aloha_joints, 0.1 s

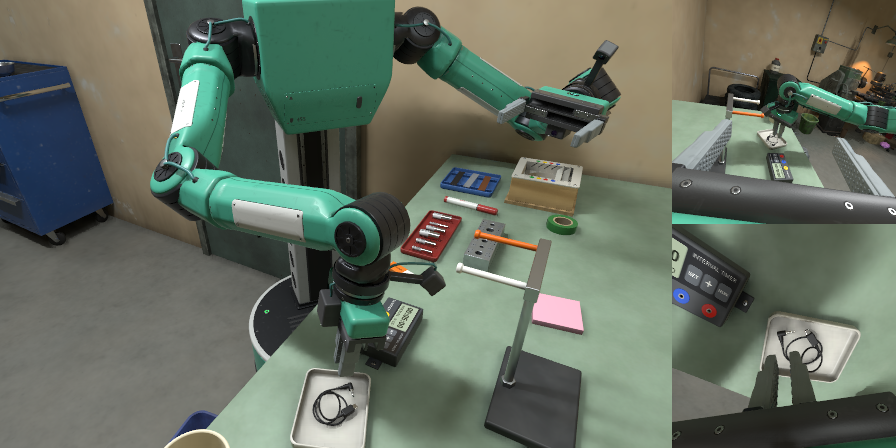R joints 65 16 -56 61 -132 105 -52, 740 -183 63, -1 -17 -99, 100 -8 1, 13. L joints 32 51 -22 111 115 -43 139, 607 196 303, 41 -91 -7, -91 -41 10, 110. Torso joints 641. Camera 1112 -306 512, -82 26 -51, 32 95 -3
[0.563, 0.885, -0.383, 1.932, 2.011, -0.752, 2.433, 1.00, 1.129, 0.282, -0.981, 1.068, -2.309, 1.824, -0.907, 0.12, 0.641]

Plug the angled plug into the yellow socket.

[0.564, 0.884, -0.384, 1.931, 2.010, -0.753, 2.433, 1.00, 1.109, 0.285, -0.990, 1.060, -2.314, 1.795, -0.909, 0.12, 0.641]
